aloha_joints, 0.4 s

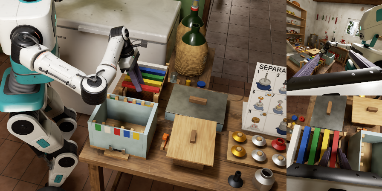R joints 76 43 -75 115 -118 100 92, 485 -205 919, 32 -15 -93, -42 -91 0, 32. L joints 28 62 7 103 -30 86 -27, 360 232 1215, -4 -100 -7, -92 1 40, 128. Torso joints 344. Base. Camera 278 -1282 1822, 15 74 -66, 98 -17 3
[0.485, 1.078, 0.114, 1.796, -0.520, 1.506, -0.466, 1.00, 1.330, 0.754, -1.312, 2.014, -2.060, 1.749, 1.598, 0.25, 0.344, 0.000, 0.000, 0.000]

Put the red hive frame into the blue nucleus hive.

[0.485, 1.078, 0.114, 1.796, -0.520, 1.506, -0.466, 1.00, 1.330, 0.754, -1.312, 2.015, -2.060, 1.749, 1.598, 0.00, 0.344, 0.000, 0.000, 0.000]
